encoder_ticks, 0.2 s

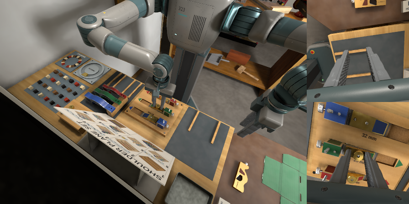R joints 88 12 -95 107 -94 85 -93, 502 42 57, 0 0 -100, 14 -99 0, 31. L joints 110 70 -104 119 -82 91 -44, 492 407 169, 0 0 -100, 100 -2 0, 40. Torso joints 732. Base. Camera 870 211 649, -51 -28 -81, -51 86 3
3049,2185,966,3264,984,3018,991,31,3305,2848,862,3396,1119,3084,1553,40,732,0,0,2048

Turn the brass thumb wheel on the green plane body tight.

3055,2183,960,3262,988,3013,587,31,3305,2848,862,3396,1119,3084,1553,40,732,0,0,2048
